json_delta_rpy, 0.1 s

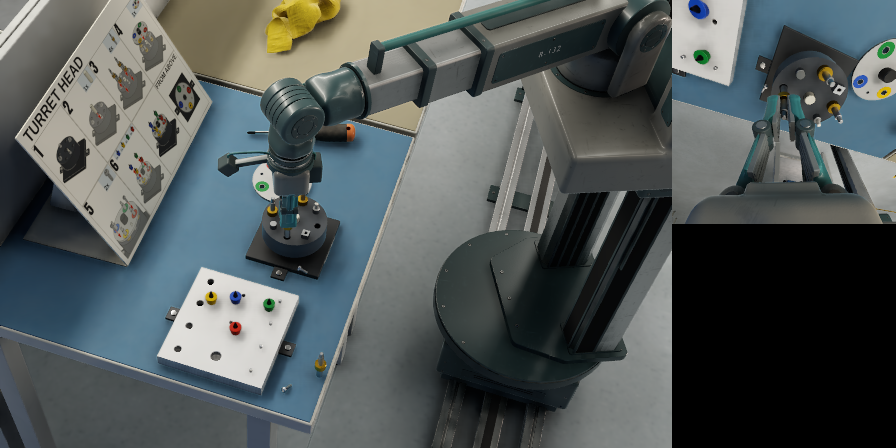R 610 250 915, 0 0 -100, 0 -100 0, 7. Camera 724 1187 2065, -13 -62 -78, -99 12 7

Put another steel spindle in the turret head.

{"arm": {"position": {"x": 0.0, "y": 0.1, "z": -2.2}, "grip": 0.05}}
